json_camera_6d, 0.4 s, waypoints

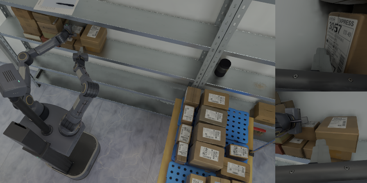R -441 -337 1731, -8 -78 61, 100 -4 8, 0. L -555 -571 1901, 25 -65 72, -10 72 69, 0. Base. Camera 2583, 2 -48 -87
{"right": {"position": [-0.441, -0.337, 1.731], "rotation": [0.041, -0.618, -0.785, 0.996, -0.036, 0.081], "gripper": 0.000}, "left": {"position": [-0.555, -0.571, 1.901], "rotation": [0.964, 0.243, -0.108, -0.102, 0.716, 0.691], "gripper": 0.000}, "base": [0.000, 0.000, 0.000]}

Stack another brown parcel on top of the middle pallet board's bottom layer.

{"right": {"position": [-0.441, -0.338, 1.731], "rotation": [0.041, -0.619, -0.785, 0.996, -0.036, 0.081], "gripper": 0.000}, "left": {"position": [-0.558, -0.520, 1.877], "rotation": [0.964, 0.242, -0.108, -0.105, 0.723, 0.683], "gripper": 0.000}, "base": [0.000, 0.000, 0.000]}
